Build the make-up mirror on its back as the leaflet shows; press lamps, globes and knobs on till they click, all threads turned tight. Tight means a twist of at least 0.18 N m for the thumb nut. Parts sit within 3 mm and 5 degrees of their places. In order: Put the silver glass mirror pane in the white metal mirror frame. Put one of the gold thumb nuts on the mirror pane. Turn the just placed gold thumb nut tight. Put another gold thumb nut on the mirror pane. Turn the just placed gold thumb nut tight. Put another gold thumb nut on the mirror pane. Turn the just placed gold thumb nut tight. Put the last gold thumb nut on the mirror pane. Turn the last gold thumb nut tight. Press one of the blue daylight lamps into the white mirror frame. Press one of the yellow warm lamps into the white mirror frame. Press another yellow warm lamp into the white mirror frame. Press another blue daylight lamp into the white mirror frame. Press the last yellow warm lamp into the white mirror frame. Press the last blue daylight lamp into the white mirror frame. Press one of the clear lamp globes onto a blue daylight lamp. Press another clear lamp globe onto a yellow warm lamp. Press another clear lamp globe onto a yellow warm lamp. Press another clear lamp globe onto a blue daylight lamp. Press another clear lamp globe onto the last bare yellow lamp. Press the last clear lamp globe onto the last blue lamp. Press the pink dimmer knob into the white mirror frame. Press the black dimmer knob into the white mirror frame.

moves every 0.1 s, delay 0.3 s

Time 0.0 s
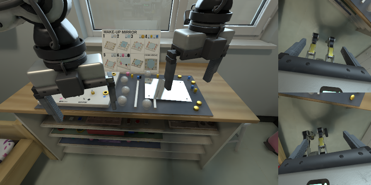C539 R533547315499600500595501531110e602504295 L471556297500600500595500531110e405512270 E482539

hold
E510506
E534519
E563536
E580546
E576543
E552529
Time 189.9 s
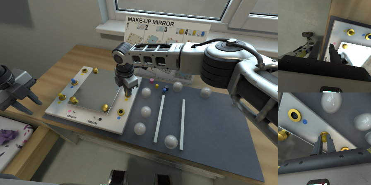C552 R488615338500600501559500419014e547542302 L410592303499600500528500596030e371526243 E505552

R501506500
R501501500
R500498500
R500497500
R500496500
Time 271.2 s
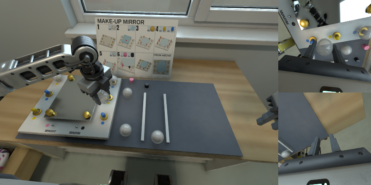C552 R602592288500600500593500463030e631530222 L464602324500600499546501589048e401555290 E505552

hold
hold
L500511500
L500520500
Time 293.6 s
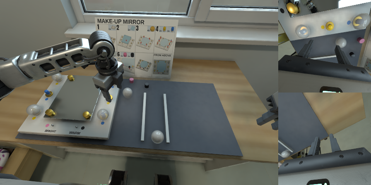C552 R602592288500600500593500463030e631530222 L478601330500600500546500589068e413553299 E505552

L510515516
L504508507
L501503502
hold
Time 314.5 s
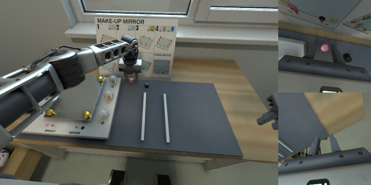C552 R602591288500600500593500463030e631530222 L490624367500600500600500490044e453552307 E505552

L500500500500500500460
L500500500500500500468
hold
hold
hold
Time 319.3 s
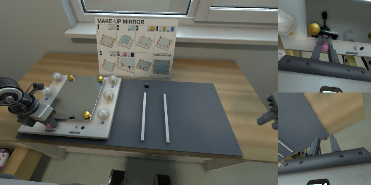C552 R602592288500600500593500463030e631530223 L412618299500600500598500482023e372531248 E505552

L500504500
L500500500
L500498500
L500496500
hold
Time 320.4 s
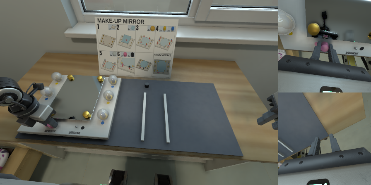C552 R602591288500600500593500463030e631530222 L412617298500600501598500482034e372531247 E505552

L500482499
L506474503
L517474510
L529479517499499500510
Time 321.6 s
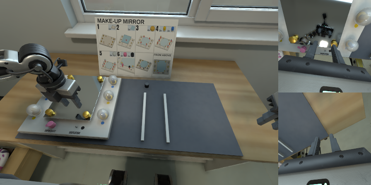C552 R602591288500600500593500463030e631530222 L440602315500600500599500484044e384540277 E505552

L545500527500499500500
L545500527
L545500527501499499500
L545500527
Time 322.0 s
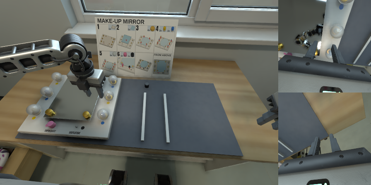C552 R602591288500600500593500463030e631530222 L458602326500600500599500486044e395543290 E505552

L545500527500499500500
L545501527500499500500
L545501527501499500500
L545503527501499500500
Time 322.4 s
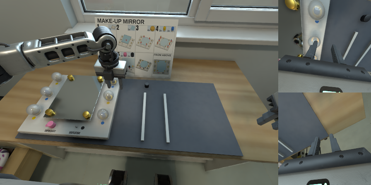C552 R602591288500600500593500463030e631530222 L479602339500600500599500487044e420546305 E505552

L545505527501499499500
L540508524501499499500
L531511520501499500500
L520510513
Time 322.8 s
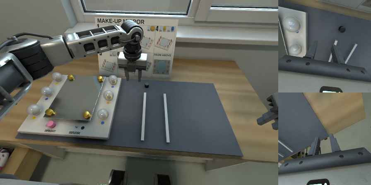C552 R602591288500600500593500463030e631530222 L499603351499600499599500489044e444545310 E505552

L508506506
hold
hold
L500500501
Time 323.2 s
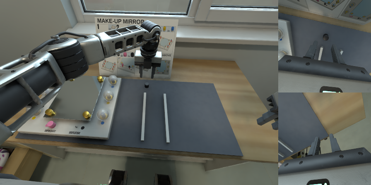C552 R602591288500600500593500463030e631530222 L511607357500600499600500490044e458545309 E505552

hold
hold
L500512501
L500525501
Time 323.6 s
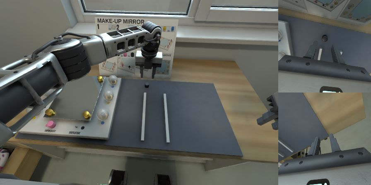C552 R602591288500600500593500463030e631530222 L511607358500600500600500490044e459545308 E505552

L500531500
L500528500
L500521500
L500514500
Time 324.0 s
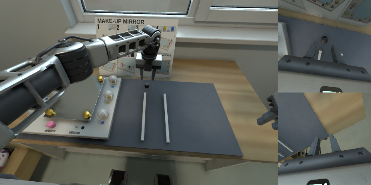C552 R602591288500600500593500463030e631530222 L511612358500600500600500490044e460547308 E505552

L500510500
L500508500
hold
L500501500
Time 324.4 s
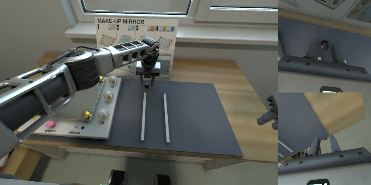C552 R602591288500600500593500463030e631530222 L511622358500600500600500490044e464551306 E505552

L500500500
hold
L500500500500500500460
L500500500500500500460
L500500500500500500460
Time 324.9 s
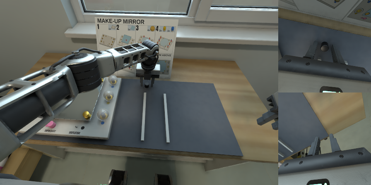C552 R602591288500600500593500463030e631530222 L511624358500600500600500490044e465552305 E505552

hold
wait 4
L500485499
L498470498
L489460493500499500500
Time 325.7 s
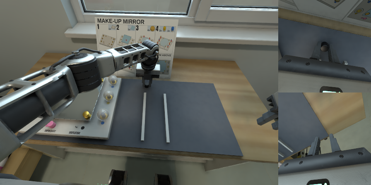C552 R602591288500600500593500463030e631530222 L511624358500600500600500490023e465552305 E505552

L480459484
L471464476499498500500
L465472471
L460482468499499500500
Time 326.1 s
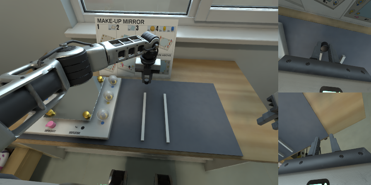C552 R602591288500600500593500463030e631530222 L508611356500600501600500491023e451546309 E505552

L458490466499499500500
L458497465499498500500
L458500464
L457501464499499500500
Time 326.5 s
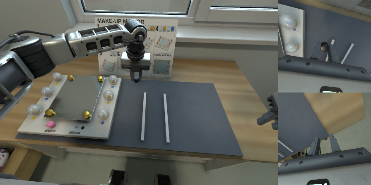C552 R602591288500600500593500463030e631530222 L493600343500600501600500493023e427544307 E505552

L457501465499499500500
L457500465499498500500
L458500465
L458501464
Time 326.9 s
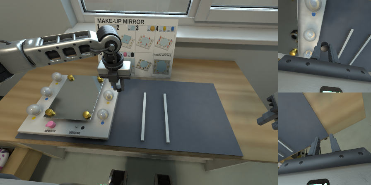C552 R602591288500600500593500463030e631530222 L477600330500600501600500494023e410544301 E505552

L458502465499499501500
L457503465499498501500
L458505466
L463509469499499500500
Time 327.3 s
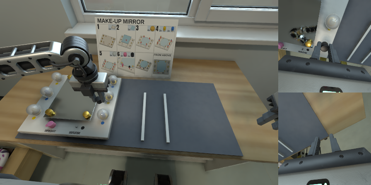C552 R602591288500600500593500463030e631530222 L459600315501600501600500496023e392542286 E505552

L470514475499499500500
L483522486
L494526495
L500518500
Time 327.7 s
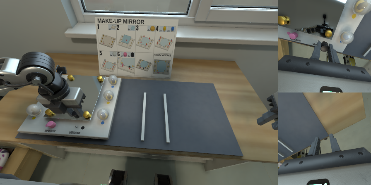C552 R602591288500600500593500463030e631530222 L442602300500600500600500498023e378538267 E505552

hold
L500500500
hold
L500501500
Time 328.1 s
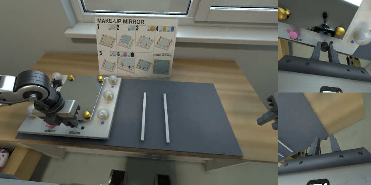C552 R602591288500600500593500463030e631530222 L437611296500600500600500499023e376538262 E505552

L500506501
L500512501
L501512501
L501509500
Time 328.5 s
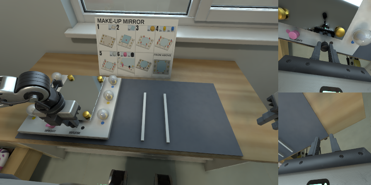C552 R602591288500600500593500463030e631530222 L437612297500600500600500499023e376539262 E505552

L500505500
hold
hold
hold
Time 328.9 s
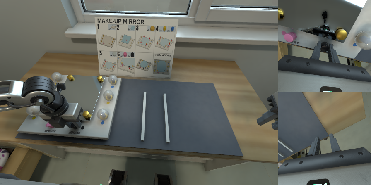C552 R602591288500600500593500463030e631530222 L437616297500600500600500499023e377540263 E505552

L500503500
L500507500
L500508500
L500507500
L500508500
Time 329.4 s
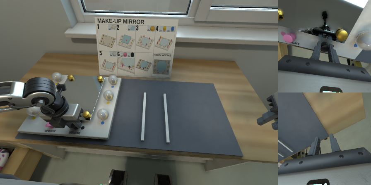C552 R602591288500600500593500463030e631530222 L437617297500600500600500499023e377541263 E505552

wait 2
L500503500
L500500500
L500498500
L500496500
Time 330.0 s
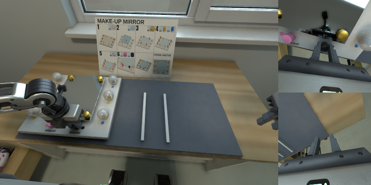C552 R602592288500600500593500463030e631530223 L437618297500600500600500499023e377541264 E505552

hold
hold
L500496500500500500511
hold
hold
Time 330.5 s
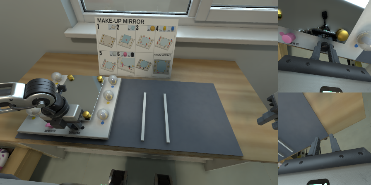C552 R602591288500600500593500463030e631530222 L437617296500600500600500499023e377541263 E505552

hold
L500495500
L500483500
L499470500
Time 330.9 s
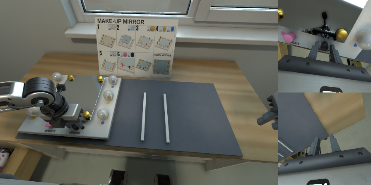C552 R602591288500600500593500463030e631530222 L437616297500600500600500499034e377541263 E505552

L499459500
L494455501500500500540
L485456503500500500540
L475461505500500500536
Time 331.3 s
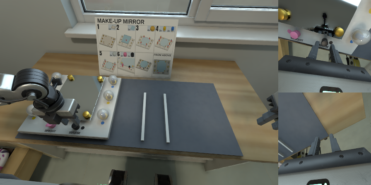C552 R602591288500600500593500463030e631530222 L437607297500600500600500499034e376538262 E505552

L467468507
L461475508
L458479509
L463483508
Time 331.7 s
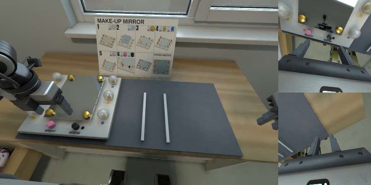C552 R602591288500600500593500463030e631530222 L429589298500600501600500499088e373532254 E505552

L472487506
L483492504
L492497502
hold
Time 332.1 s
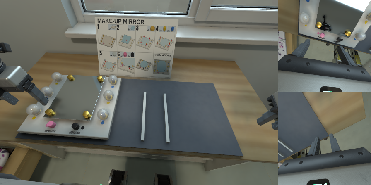C552 R602591288500600500593500463030e631530222 L412580302500600500600500499088e372527242 E505552

hold
hold
hold
hold
